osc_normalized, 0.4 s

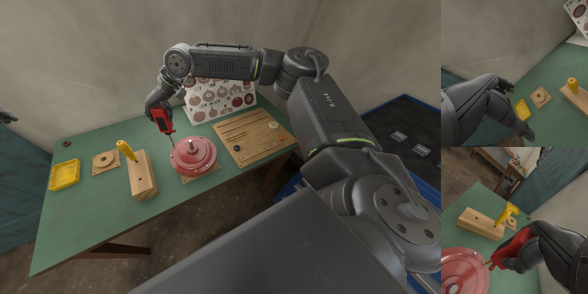R 546 -32 225, 0 0 -100, 33 94 0, 35, tips 15 17 104, 16 66 105, 3 65 105, -10 63 101, -23 62 92. L 502 270 348, 0 0 -100, -100 0 0, 81, tips 13 10 103, 18 -89 104, 3 -90 105, -11 -90 102, -24 -88 86. Base. Camera 119 -33 570, 53 -27 -80, -46 -89 0

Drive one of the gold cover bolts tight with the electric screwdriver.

[0.000, -0.010, -0.010, 0.000, 0.000, 0.000, 0.48, 0.000, 0.000, 0.000, 0.000, 0.000, 0.000, 0.000, 0.000, 0.000, 0.000, 0.000, 0.000, 0.000, 0.000, 0.000, 0.000, 0.000, 0.000, 0.000, 0.000, 0.000, -1.00, 0.000, 0.000, 0.000, 0.000, 0.000, 0.000, 0.000, 0.000, 0.000, 0.000, 0.000, 0.000, 0.000, 0.000, 0.000, 0.000, 0.000, 0.000]
